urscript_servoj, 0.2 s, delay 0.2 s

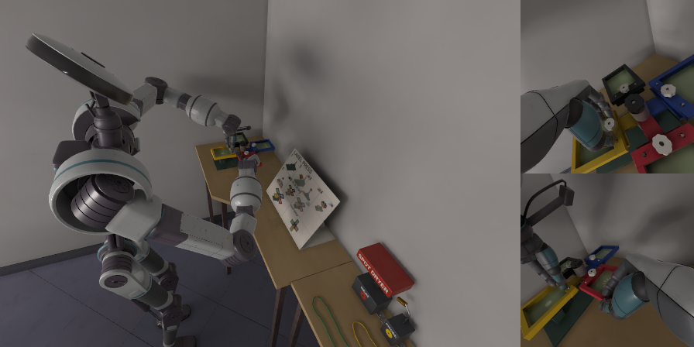R joints 55 8 -69 89 38 -41 69, 592 364 94, -24 70 -67, 94 33 0, 1, tips 23 42 153, 26 70 155, 9 56 78. L joints 87 72 -97 109 51 -97 131, 563 533 114, 0 1 -100, -2 -100 -1, 34, tips 19 -31 153, 33 -85 155, 9 -85 154. Torso joints 555. Base. Camera 200 -828 1019, 30 72 -62, 93 -36 3
servoj([0.9546, 0.1383, -1.2046, 1.5573, 0.6555, -0.7205, 1.2120]) # right
rq_move(253) # right
set_thumb([0.023, 0.042, 0.153]) # right
set_index([0.026, 0.070, 0.155]) # right
set_middle([0.009, 0.056, 0.078]) # right
servoj([1.5143, 1.2525, -1.6913, 1.9049, 0.8845, -1.7012, 2.2796]) # left
rq_move(183) # left
set_thumb([0.019, -0.031, 0.153]) # left
set_index([0.033, -0.085, 0.155]) # left
set_middle([0.009, -0.085, 0.154]) # left
set_torso([0.555])
set_base([0.000, 0.000, 0.0000])

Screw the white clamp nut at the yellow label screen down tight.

servoj([0.9598, 0.1378, -1.2103, 1.5540, 0.6705, -0.7141, 1.1994]) # right
rq_move(255) # right
set_thumb([0.022, 0.071, 0.141]) # right
set_index([0.029, 0.043, 0.142]) # right
set_middle([0.009, 0.055, 0.079]) # right
servoj([1.5134, 1.2484, -1.6903, 1.9000, 0.8829, -1.7003, 2.2903]) # left
rq_move(216) # left
set_thumb([0.021, -0.039, 0.153]) # left
set_index([0.034, -0.076, 0.155]) # left
set_middle([0.009, -0.077, 0.154]) # left
set_base([0.000, 0.000, -0.0005])
